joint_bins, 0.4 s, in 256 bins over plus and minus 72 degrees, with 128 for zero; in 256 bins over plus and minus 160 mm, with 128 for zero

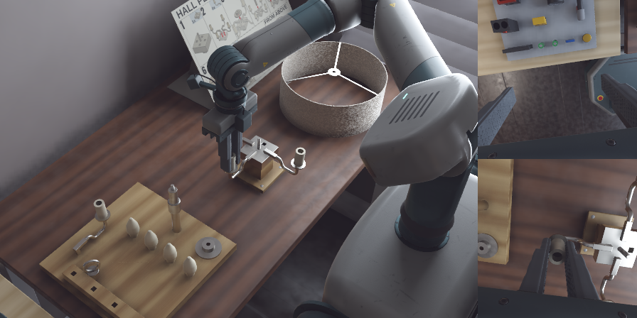R joints 103 44 -108 116 -85 78 69, 542 -217 130, 0 0 -100, 0 -100 0, 21. L joints 8 116 8 117 121 -92 28, 387 489 358, 0 0 -100, 0 -100 0, 128. Torso joints 638. Base. Camera -60 542 1127, 42 -56 -71, -79 -61 0

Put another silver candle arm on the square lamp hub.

128 128 128 128 128 128 128 69 128 128 128 128 128 128 128 255 128 128 128 128
